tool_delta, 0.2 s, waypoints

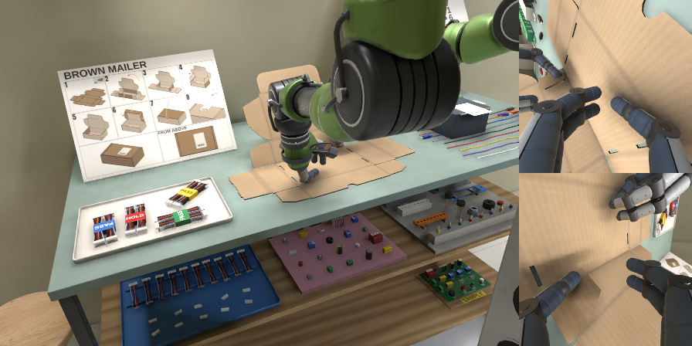R 159 378 916, -69 68 -25, -64 -73 -24, 56, tips 0 -40 145, 12 33 146, -12 33 146. L 104 417 806, 38 68 63, -36 73 -57, 11, tips 0 15 145, 12 -14 146, -12 -14 146. Base. Camera 443, -4 47 88, 100 8 0

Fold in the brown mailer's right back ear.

R495498508501500500504t500501500i500505500m500505500 L502508505499501500527t500527505i500500500m500500500 B500500500
